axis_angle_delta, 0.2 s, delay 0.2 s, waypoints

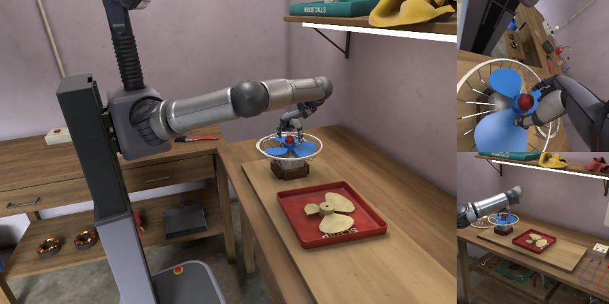R 503 -165 159, 0 0 -100, -48 88 0, 43, tips 12 2 105, 13 77 105, 5 36 61, -8 34 54. Camera -14 -981 588, 30 85 -44, 92 -38 -9

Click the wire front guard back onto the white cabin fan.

position: 0.0 0.0 0.4; rotation: 0.00 0.00 1.00 51.4; gripper: 4.3; thumb: 0.0 0.0 0.0; index: 0.0 0.0 0.0; middle: 0.0 0.0 0.0; ring: 0.0 0.0 0.0
